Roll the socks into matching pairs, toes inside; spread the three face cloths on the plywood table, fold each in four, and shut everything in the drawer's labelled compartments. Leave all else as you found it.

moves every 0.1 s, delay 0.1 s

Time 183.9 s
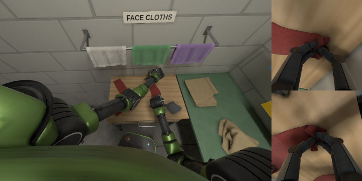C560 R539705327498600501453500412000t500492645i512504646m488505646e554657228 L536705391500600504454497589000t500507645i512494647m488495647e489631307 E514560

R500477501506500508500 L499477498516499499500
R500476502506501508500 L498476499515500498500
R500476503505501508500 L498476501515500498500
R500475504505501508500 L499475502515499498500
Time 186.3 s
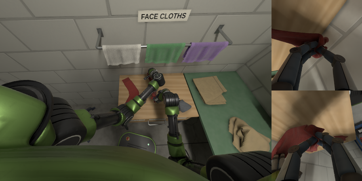C560 R539676335467592521451502413000t500492645i512504646m488505646e556654227 L534676397506583555449455573000t500507645i512494647m488495647e479643291 E514560

B476552500
B479546500
B483537500
B488527500
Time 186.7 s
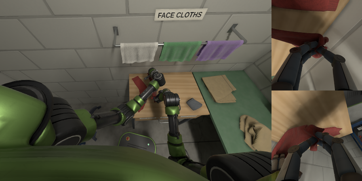C560 R544677333468592521451502413000t500492645i512504646m488505646e560655225 L539677394507583555449456574000t500507645i512494647m488495647e485643289 E514560

B493515500
hold
hold
hold
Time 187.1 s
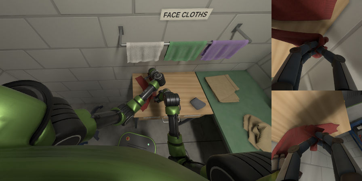C560 R544675337468592521450502413000t500492645i512504646m488505646e559653229 L540675398507583555449456574000t500507645i512494647m488495647e484641294 E514560

hold
hold
hold
hold
